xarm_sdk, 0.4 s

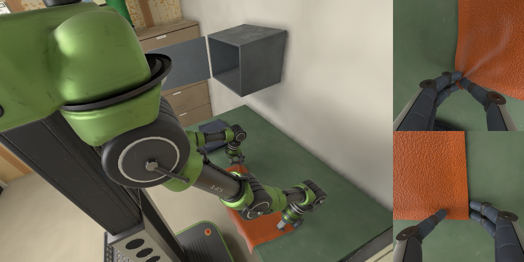R 482 -227 18, 0 0 -100, 100 0 0, 43, tips 0 -31 145, 12 29 147, -12 30 147. L 478 177 54, 31 0 -95, -95 0 -31, 0, tips 0 10 145, 12 -3 146, -12 -3 147. Base. Camera 110 -459 935, 18 76 -63, 91 -36 -18
right.set_servo_cartesian([481.6, -227.1, 18.4, -179.9, 0.0, 90.0])
right.set_gripper_position(291)
right.move_thumb(0.0, -30.7, 145.0)
right.move_index(11.5, 29.4, 146.8)
right.move_middle(-11.5, 29.6, 146.8)
left.set_servo_cartesian([478.2, 177.0, 54.3, -162.0, -0.1, -90.2])
left.set_gripper_position(0)
left.move_thumb(0.0, 10.1, 144.6)
left.move_index(11.5, -2.8, 146.0)
left.move_middle(-11.5, -3.2, 146.6)
base.move(0.0, 0.0, 0.0)

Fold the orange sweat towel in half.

right.set_servo_cartesian([480.4, -226.7, 16.3, -180.1, 0.0, 90.0])
right.set_gripper_position(250)
right.move_thumb(0.0, -26.5, 146.0)
right.move_index(11.5, 24.4, 146.8)
right.move_middle(-11.5, 23.6, 146.9)
left.set_servo_cartesian([478.4, 176.7, 54.4, -162.1, -0.1, -90.2])
left.move_thumb(0.0, -14.7, 130.7)
left.move_index(11.5, 15.9, 135.7)
left.move_middle(-11.5, 16.8, 135.5)
base.move(0.0, -0.1, 0.0)
